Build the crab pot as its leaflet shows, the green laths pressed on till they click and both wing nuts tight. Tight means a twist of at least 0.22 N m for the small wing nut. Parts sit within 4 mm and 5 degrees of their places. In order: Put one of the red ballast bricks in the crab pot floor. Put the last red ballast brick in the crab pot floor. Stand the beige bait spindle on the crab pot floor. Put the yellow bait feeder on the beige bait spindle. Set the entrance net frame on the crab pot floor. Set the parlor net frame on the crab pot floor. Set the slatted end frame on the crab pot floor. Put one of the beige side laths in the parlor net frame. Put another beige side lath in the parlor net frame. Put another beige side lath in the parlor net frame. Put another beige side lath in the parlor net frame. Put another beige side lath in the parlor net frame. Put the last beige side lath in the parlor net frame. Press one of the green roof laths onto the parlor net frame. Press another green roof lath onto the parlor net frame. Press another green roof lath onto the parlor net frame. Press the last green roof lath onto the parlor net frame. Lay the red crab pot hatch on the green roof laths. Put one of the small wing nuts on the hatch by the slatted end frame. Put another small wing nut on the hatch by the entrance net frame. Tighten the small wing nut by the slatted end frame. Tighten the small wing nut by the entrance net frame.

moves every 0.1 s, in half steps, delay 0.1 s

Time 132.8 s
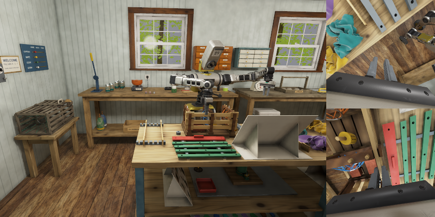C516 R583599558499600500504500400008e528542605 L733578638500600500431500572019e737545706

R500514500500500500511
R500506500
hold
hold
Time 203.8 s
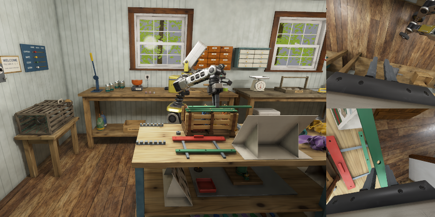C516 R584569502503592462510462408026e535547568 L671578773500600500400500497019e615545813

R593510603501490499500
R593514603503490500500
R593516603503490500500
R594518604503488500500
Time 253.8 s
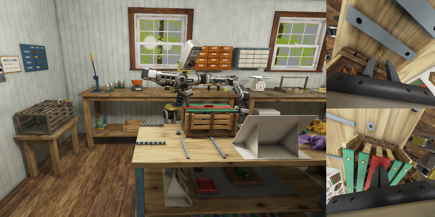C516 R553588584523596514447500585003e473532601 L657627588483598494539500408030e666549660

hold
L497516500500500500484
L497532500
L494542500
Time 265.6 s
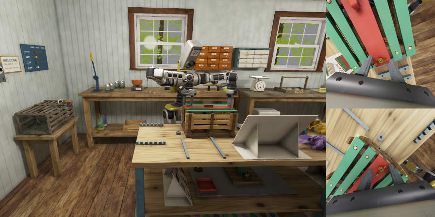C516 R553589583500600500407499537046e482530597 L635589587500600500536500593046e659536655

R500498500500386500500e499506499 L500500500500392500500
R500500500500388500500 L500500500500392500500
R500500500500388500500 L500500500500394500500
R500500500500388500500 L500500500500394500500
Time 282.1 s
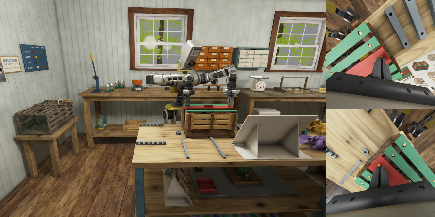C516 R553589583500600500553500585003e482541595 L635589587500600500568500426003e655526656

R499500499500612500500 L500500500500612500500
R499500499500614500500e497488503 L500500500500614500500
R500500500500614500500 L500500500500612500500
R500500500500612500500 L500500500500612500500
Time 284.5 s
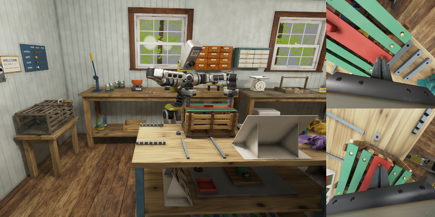C516 R553589584500600500440500580003e482529597 L635589587500600500593500536003e659539655

R497502494499552501500e500490503 L501500499500552500500
hold
hold
R499500499500500500500
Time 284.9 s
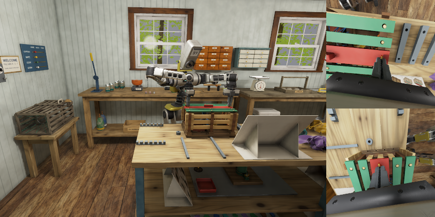C516 R553589584500600500481500598003e482527598 L635589587500600500600500492003e660540655

hold
hold
R500500497
R500500500500500500500
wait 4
R500500500500500500540 L500500497499500499540
R500500500500500500540 L500500497499500499540
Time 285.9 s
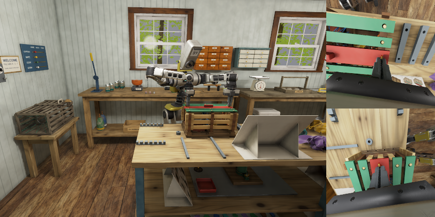C516 R553589584500600500482500598003e482527598 L635589587500600500600500492003e660540655

R500500500500500500522 L500500500500500500528
R500500500
R499500499500478500500 L500500500500478500500
R498502496500434500500 L500500500500432500500
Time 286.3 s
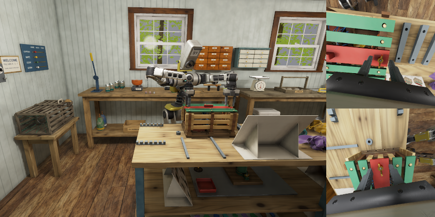C516 R553589584500600500480500598046e482527598 L635589587500600500600500494046e660540655

R498502496500404500500 L499500499500400500500
R498500496499396501500 L499500499500390500500
R499500499499394501500e499506499 L500500500500388500500
R500500500500392500500 L500500500500386500500
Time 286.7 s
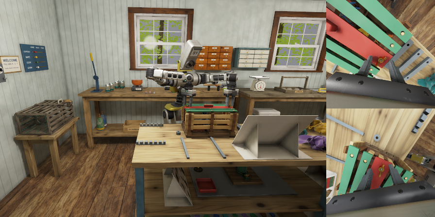C516 R552590583500600500428500569046e482530597 L635589587500600500584500555046e659539655

R500500500500392500500 L500498500500386500500
R500500500500394500500 L500498500500388500500e499490501
R500500500500394500500 L500500500500388500500
R500500500500394500500 L500500500499388501500
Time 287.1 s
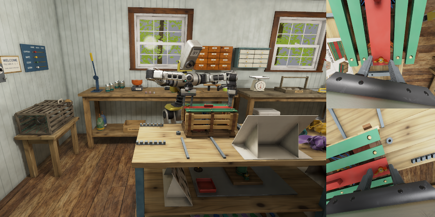C516 R552589583500600500400500494046e482532597 L635589587501600500513500599046e659538655

R500500500500392500500e499506499 L499500499499388501500
R500500500500392500500 L500500500500386500500
R500500500500414500500 L500500500500386500500
R500500500500458500500 L500500500500388500500e497490500
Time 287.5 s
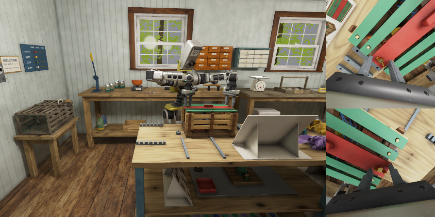C516 R553589583500600500436500423046e481534596 L635589587500600500433500575046e659537655

R500500500500488500500 L500500500500388500500
L500500500500388500500
L500500500500388500500
L500500500500388500500
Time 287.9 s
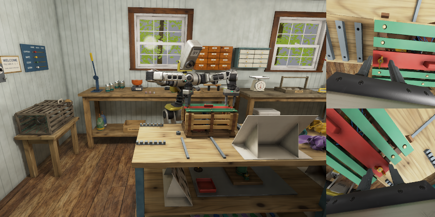C516 R552590583500600500452500412046e481535596 L635589587500600500400500498046e659535655

L499500501500386500500e496484502
L499500501500386500500
L500500500500388500500
L501500499500388500500
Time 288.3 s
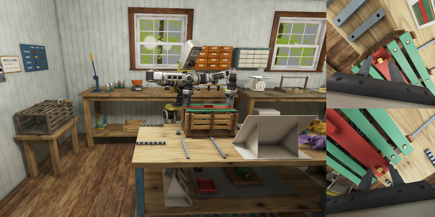C516 R552590583500600500452500412046e481535596 L635589587500600500436500423046e658532656

L500500500500388500500
L500500500500388500500
L500500500500386500500
L500500500500386500500
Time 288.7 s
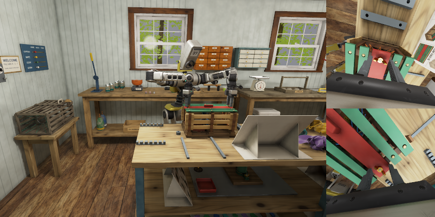C516 R552589583500600500452500412046e481535596 L635589587500600500527500404046e657530656

L500500500500410500500
L500500500500454500500e496488502
R500500500500500500460 L500500500500488500460
R500500500500500500460 L500500500500500500460
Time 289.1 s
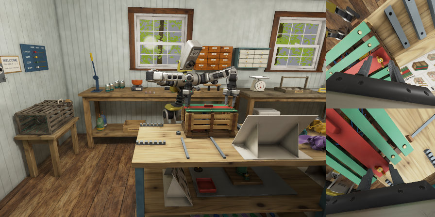C516 R552589583500600500452500412046e481535596 L635589587500600500572500430046e656528656

R500500500500500500469 L500500500500500500463
L501500499500500500500
hold
hold
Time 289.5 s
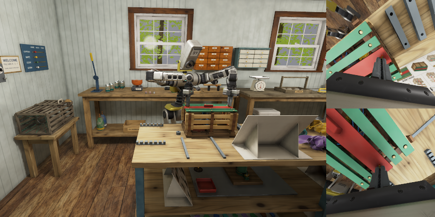C516 R553589583500600500452500412003e482535596 L635589587500600500572500430003e656528656

R497502497500520500500 L501500499500520500500
R497502497500560500500 L501500499500562500500
R497502497500592500500e500488503 L501500499500594500500
R497502497499602501500 L501500499499606499500
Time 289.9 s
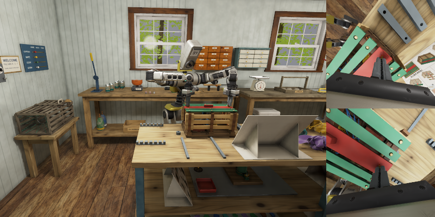C516 R553589583501600500422501437003e481534596 L635589587500600500538500408003e657529656

R499502499499604501500 L501500499499606499500
R499502499500604500500 L501500499500606500500
R499502499500592500500 L501500499500606500500
R499502499499570501500e502486504 L499500499500606500500
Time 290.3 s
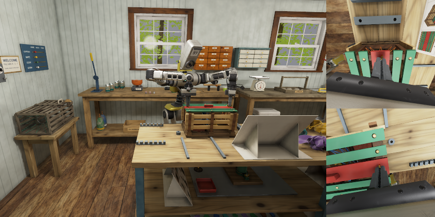C516 R553589583500600500400500499003e481532596 L635589587500600500469500405003e658531656

R499502499499554501500 L499500499500606500500
R499502499500548500500 L500500497500606500500
R499502499500546500500 L500500497500606500500
R500502497500548500500 L500500497500606500500
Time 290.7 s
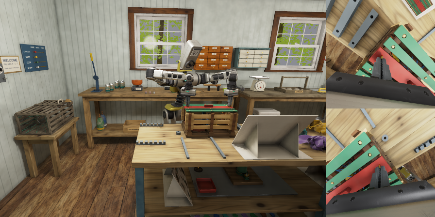C516 R552589583500600500408500539003e482531597 L635589587500600500410500457003e658534655

R501502499500540500500 L499500499500592500500
L499500499500566500500e500498500
R501502499499508499500 L499500499501544501500
L501500499501536501500
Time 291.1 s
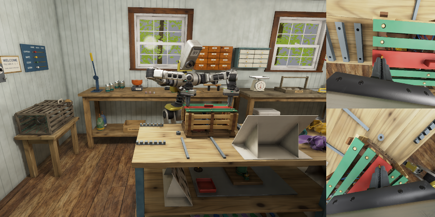C516 R552589583500600500418500557003e482530597 L635589587500600500402500519003e659535655

L501500499500534500500
L501500499500534500500
L500500497500536500500
L500500497500536500500
